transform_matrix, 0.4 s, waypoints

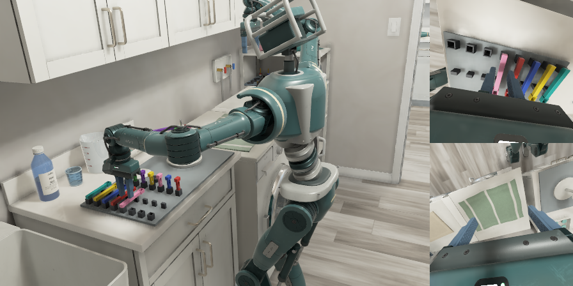R 345 -331 419, 0 0 -100, 0 100 0, 110. L 401 487 69, 1 0 -100, 100 9 1, 26. Base. Camera -471 1254 680, 51 -77 -37, -85 -53 -6
right matrix: -1.000 0.000 0.000 0.345 0.000 1.000 0.000 -0.331 0.000 0.000 -1.000 0.419; gripper: 0.110
left matrix: -0.088 0.996 0.007 0.401 0.996 0.088 -0.005 0.487 -0.005 0.006 -1.000 0.069; gripper: 0.026
base: 0.000 0.000 0.000

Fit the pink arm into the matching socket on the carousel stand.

right matrix: -1.000 0.000 0.000 0.346 0.000 1.000 0.001 -0.331 0.000 0.001 -1.000 0.419
left matrix: -0.088 0.996 0.005 0.402 0.996 0.088 -0.005 0.487 -0.005 0.005 -1.000 0.045; gripper: 0.000
